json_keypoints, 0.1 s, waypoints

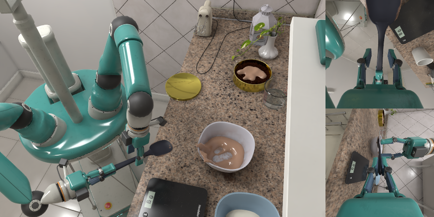R 491 44 182, -8 97 -23, -1 23 97, 7. L 482 135 178, 2 -26 -97, 100 9 0, 44. Camera 960 66 989, -58 23 -78, 47 88 -9
{"right": {"points": [501.0, -72.4, 209.5, 491.4, 40.8, 168.6, 491.0, 47.0, 194.5]}, "left": {"points": [479.9, 166.4, 293.7, 514.0, 138.0, 177.7, 450.0, 132.4, 178.0]}}

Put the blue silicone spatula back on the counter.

{"right": {"points": [500.2, -72.0, 210.7, 491.1, 41.7, 171.8, 490.8, 46.6, 191.7]}, "left": {"points": [479.6, 163.8, 284.4, 514.0, 135.4, 168.4, 450.0, 129.8, 168.6]}}
